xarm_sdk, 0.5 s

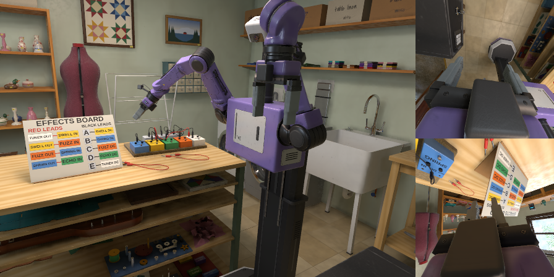R 421 -590 1129, 53 -36 -77, 56 83 0, 30. L 383 395 1303, 0 0 -100, 0 -100 0, 94. Base. Camera 838 865 1413, -49 -83 -26, -86 50 3
right.set_servo_cartesian([421.1, -589.9, 1129.3, 179.7, 39.9, 145.7])
right.set_gripper_position(273)
left.set_servo_cartesian([383.0, 394.7, 1303.3, 180.0, 0.0, 0.0])
left.set_gripper_position(850)
base.move(0.0, 0.0, 0.0)

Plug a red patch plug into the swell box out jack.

right.set_servo_cartesian([431.3, -580.8, 969.3, 179.8, 40.0, 145.8])
left.set_servo_cartesian([383.2, 394.0, 1303.5, 180.0, 0.0, 0.0])
